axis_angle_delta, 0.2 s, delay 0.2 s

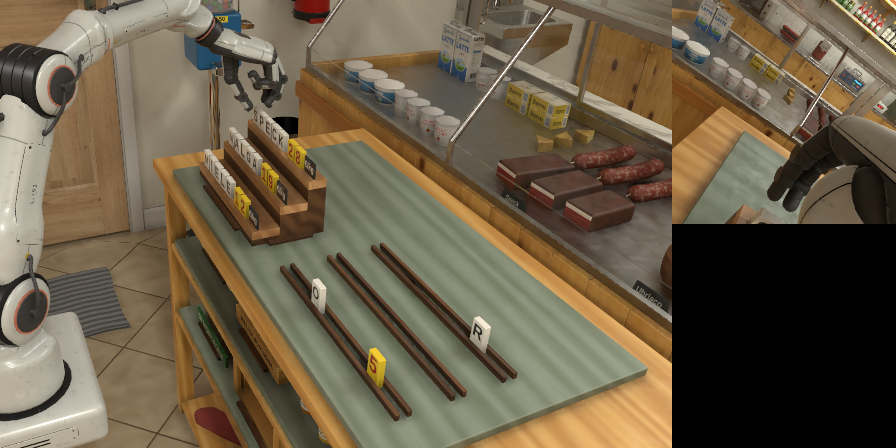R 653 399 200, 19 0 -98, 98 -3 19, 24, tips 21 44 177, 34 89 179, 9 89 178, -14 57 92, -30 56 84. Base. Camera 86 -1033 784, 42 75 -51, 89 -45 6

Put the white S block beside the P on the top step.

position: -3.1 -3.3 7.8; rotation: -0.36 0.93 -0.01 0.1; gripper: 4.6; thumb: 0.0 -1.3 0.0; index: 0.0 1.4 0.0; middle: 0.0 1.4 0.0; ring: 0.0 0.0 0.2; little: 0.0 0.0 -0.1
